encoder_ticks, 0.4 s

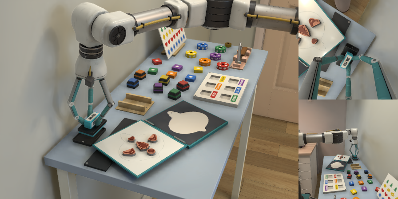R joints 101 -2 -89 66 88 -90 68, 696 139 55, 9 0 -100, 100 0 9, 23, tips 0 -21 199, 14 8 198, -14 9 198. Torso joints 253. Base. Camera 169 902 648, 36 -79 -50, -91 -41 0
3197,2023,1035,2799,3048,1024,2826,23,0,-21,199,14,8,198,-14,9,198,253,0,0,2048

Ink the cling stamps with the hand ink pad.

3214,2113,1061,3050,3101,983,3142,8,0,-9,196,8,-2,195,-8,0,195,253,0,0,2048
